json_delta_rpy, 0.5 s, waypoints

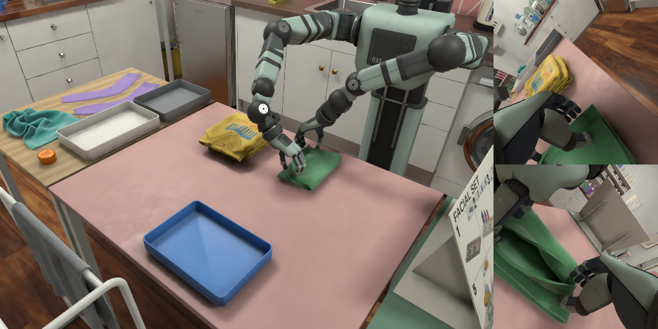R 571 -73 840, -1 13 -99, -5 99 13, 36, tips 12 16 104, 18 64 105, 3 64 105, -11 64 102. L 430 -94 845, -2 10 -99, -16 98 11, 37, tips 12 -15 104, 18 -64 105, 3 -64 105, -11 -64 102. Base. Camera 1379 400 1534, -63 -51 -59, -63 78 0

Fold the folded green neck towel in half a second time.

{"right": {"position": {"x": 0.0, "y": -2.3, "z": -3.1}, "rotation": {"roll": -3.9, "pitch": -0.1, "yaw": 0.0}, "thumb": {"thumb_x": 0.2, "thumb_y": 0.2, "thumb_z": -0.1}, "index": {"index_x": 0.0, "index_y": 0.1, "index_z": 0.0}, "middle": {"middle_x": 0.0, "middle_y": -0.6, "middle_z": -0.1}, "ring": {"ring_x": 0.0, "ring_y": -0.6, "ring_z": 0.0}}, "left": {"position": {"x": 0.1, "y": -2.6, "z": 6.2}, "rotation": {"roll": -1.7, "pitch": 0.0, "yaw": 0.0}, "grip": 0.49, "thumb": {"thumb_x": 0.1, "thumb_y": 1.3, "thumb_z": 0.0}, "index": {"index_x": 0.0, "index_y": -1.5, "index_z": 0.0}, "middle": {"middle_x": 0.0, "middle_y": -0.3, "middle_z": 0.0}, "ring": {"ring_x": 0.0, "ring_y": -2.2, "ring_z": 0.0}}, "base": {"forward": 0.2, "left": 0.1, "turn_left": 0.0}}
